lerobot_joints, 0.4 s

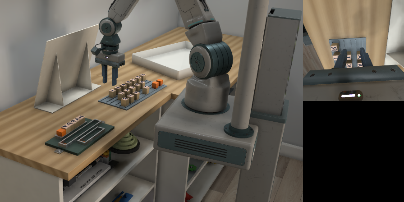R joints 34 32 21 119 -20 33 -80, 478 -125 899, 0 0 -100, 99 -16 0, 34. Torso joints 543. Base. Camera -175 1294 1505, 29 -87 -40, -94 -34 5
{"j1.pos": 34.1, "j2.pos": 31.8, "j3.pos": 21.1, "j4.pos": 118.7, "j5.pos": -20.1, "j6.pos": 33.0, "j7.pos": -79.5, "grip.pos": 31, "t1.pos": 542.8, "forward.pos": 0.0, "left.pos": 0.0, "turn_left.pos": 0.0}

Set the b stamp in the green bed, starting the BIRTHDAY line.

{"j1.pos": 46.9, "j2.pos": 36.4, "j3.pos": 20.8, "j4.pos": 110.3, "j5.pos": -20.1, "j6.pos": 37.1, "j7.pos": -93.0, "grip.pos": 31, "t1.pos": 542.7, "forward.pos": 0.0, "left.pos": 0.0, "turn_left.pos": 0.0}
